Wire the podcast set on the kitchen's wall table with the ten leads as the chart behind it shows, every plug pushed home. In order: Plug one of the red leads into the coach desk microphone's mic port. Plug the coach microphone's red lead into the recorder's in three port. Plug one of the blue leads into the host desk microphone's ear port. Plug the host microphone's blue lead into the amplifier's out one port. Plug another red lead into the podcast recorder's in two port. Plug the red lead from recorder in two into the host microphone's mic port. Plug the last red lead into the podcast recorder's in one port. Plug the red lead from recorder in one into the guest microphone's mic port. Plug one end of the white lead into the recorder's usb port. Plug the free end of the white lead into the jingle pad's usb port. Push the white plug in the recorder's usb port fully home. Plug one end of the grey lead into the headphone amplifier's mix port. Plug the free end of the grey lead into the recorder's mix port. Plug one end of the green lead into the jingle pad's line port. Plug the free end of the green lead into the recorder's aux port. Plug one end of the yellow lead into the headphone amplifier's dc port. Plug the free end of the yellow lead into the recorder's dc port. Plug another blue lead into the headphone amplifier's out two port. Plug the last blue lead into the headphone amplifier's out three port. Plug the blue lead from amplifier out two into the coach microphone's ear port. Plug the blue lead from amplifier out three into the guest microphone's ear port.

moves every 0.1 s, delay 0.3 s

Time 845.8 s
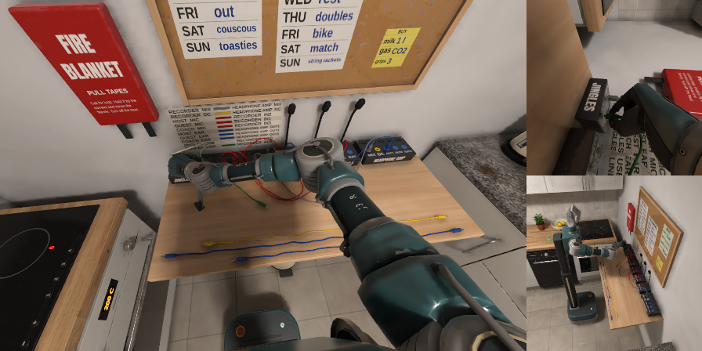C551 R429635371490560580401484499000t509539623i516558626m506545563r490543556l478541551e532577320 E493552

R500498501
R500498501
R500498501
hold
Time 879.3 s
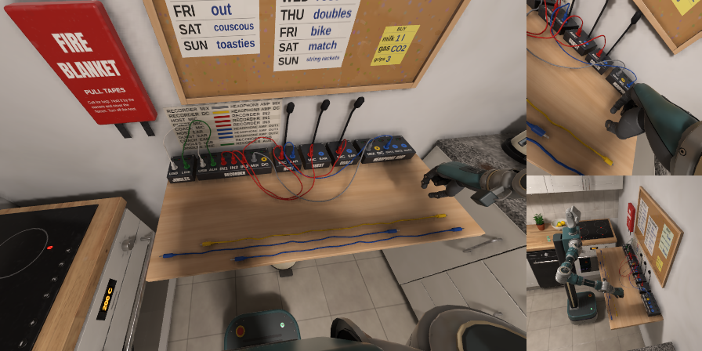C551 R629618329504599510473491596006t516532624i515562626m506544574r490541565l478539559e623542227 E493552

R535527492497510493500
R524527495498508495500
R512519497499505497500
R504508498
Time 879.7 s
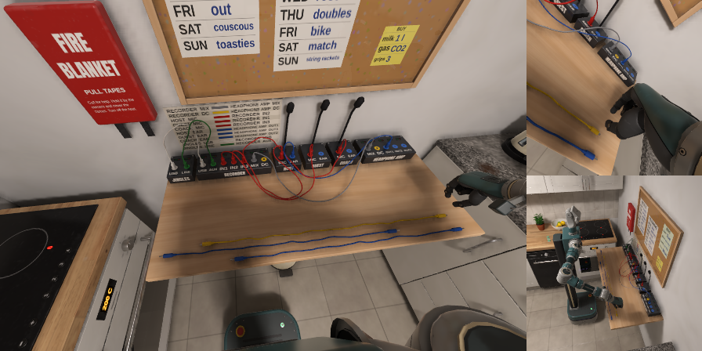C551 R647627326514599504483498598006t516532624i515562626m506544574r490541565l478539559e624543230 E493552

hold
hold
hold
hold
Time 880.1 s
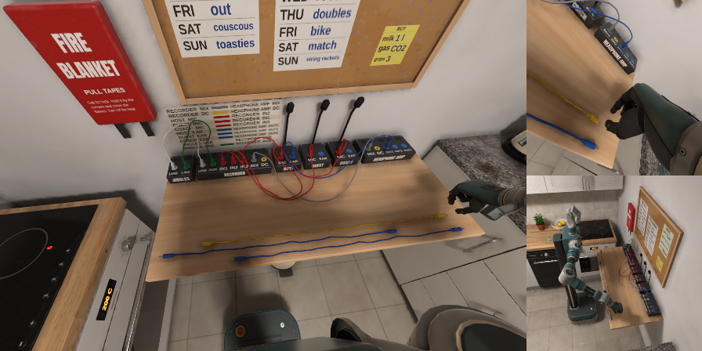C551 R651632325517599503487499599006t516532624i515562626m506544574r490541565l478539559e624544232 E493552

R497499500
R496499501
hold
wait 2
R498504499
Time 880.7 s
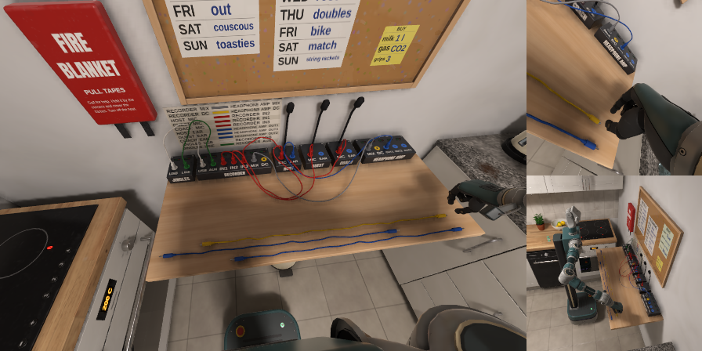C551 R651632325517599503487499599006t516532624i515562626m506544574r490541565l478539559e624544233 E493552

R499509499
hold
R498502500
hold
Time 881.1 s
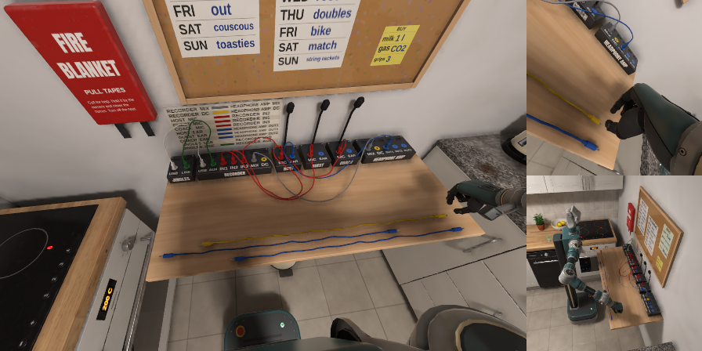C551 R651634325517599503487499599006t516532624i515562626m506544574r490541565l478539559e624545233 E493552

hold
hold
R496505498
R493512497499501500500
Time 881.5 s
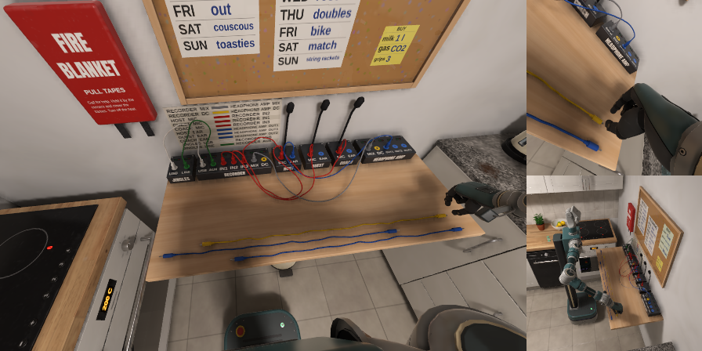C551 R651635325517599503487499599006t516532624i515562626m506544574r490541565l478539559e624545234 E493552

R491518496
R492519497
R495515498500501499500
R497511499
R497507499
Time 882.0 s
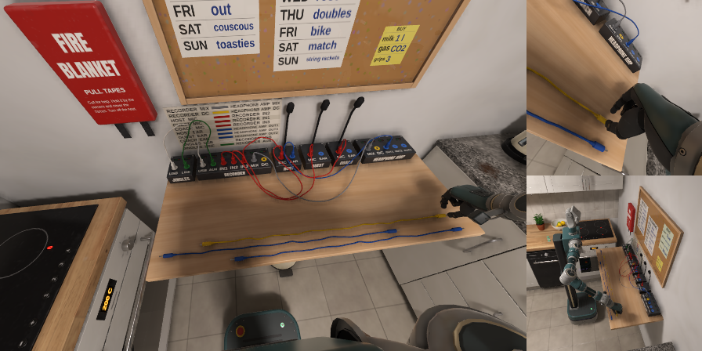C551 R649640324517599502488500599006t516532624i515562626m506544574r490541565l478539559e624546236 E493552

R498504499
R498501499
hold
hold
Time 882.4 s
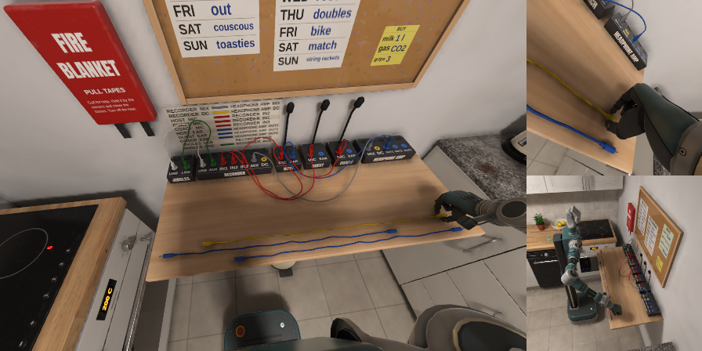C551 R648645324517598502489500599006t516532624i515562626m506544574r490541565l478539559e624547237 E493552

Rt500504500i501494500
hold
Rt500504500i501494500
Rt500504500i501492499
Rt500501500i501495499
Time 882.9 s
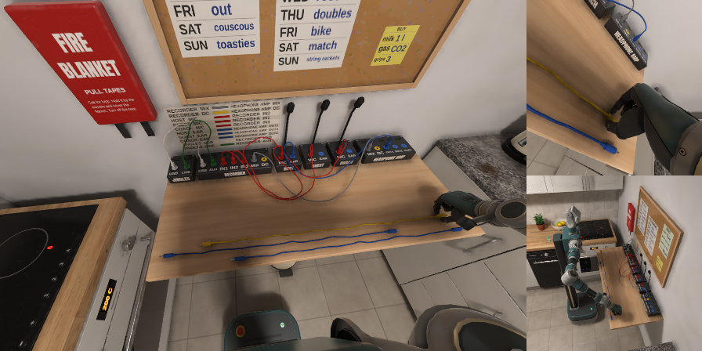C551 R648645324517598502489500599004t516533624i515561626m506544574r490541565l478539559e625547238 E493552

Rt500505498i501491497m500500499r500500499l500500499
Rt501509497i502489496m500500497r500500497l501500497
Ri501491497
Rt501510497i502490497m500500497r500500497
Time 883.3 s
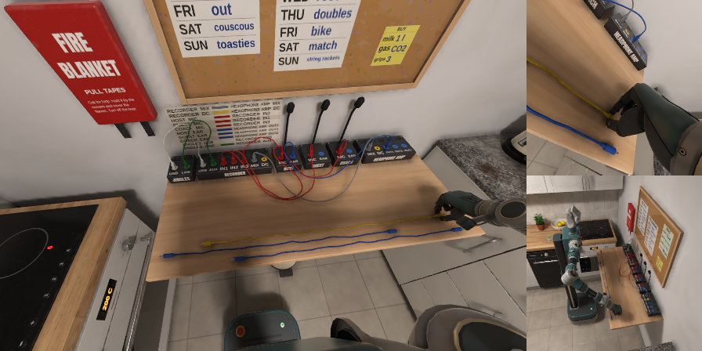C551 R648645324517598502489500599001t515535625i516558627m506544574r490541565l478539559e625547238 E493552

Rm500500497r500500497l501500498
Rm500500497l501500498
Rm500500497r500500497l500500498
Rm500500497l500500498
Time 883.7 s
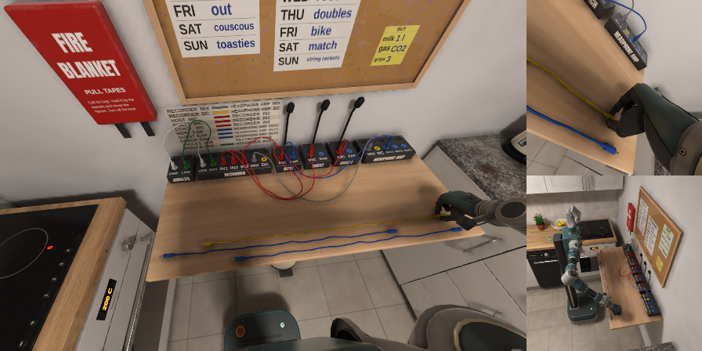C551 R648645324517598502489500599000t516536624i516557626m506544571r490541562l479539557e625547238 E493552

R498500499m500500497r499501497l500500498
R498499499
R498496499m500500497l500501498
R497491500
